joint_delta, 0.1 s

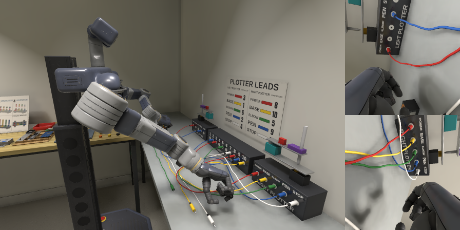R joints 89 98 -127 113 12 -51 58, 402 -519 58, 1 -66 -75, 100 -2 3, 10, tips 18 29 106, 18 65 107, 7 43 74, -10 40 66, -21 39 59. L joints 40 75 -116 122 19 -111 70, 403 237 58, 4 66 -75, -100 3 -3, 10, tips 17 -29 106, 17 -65 108, 6 -44 74, -10 -40 66, -21 -39 59. Torso joints 526. Base. Camera 111 -914 486, 28 92 -27, 95 -30 -1

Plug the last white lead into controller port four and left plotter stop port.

R486496500488508499497501t500499500i500500500m500500500r500500500l500500500 L499501502487503512493499t500500500i500500500m500501500r500500500l500500500 B463498501
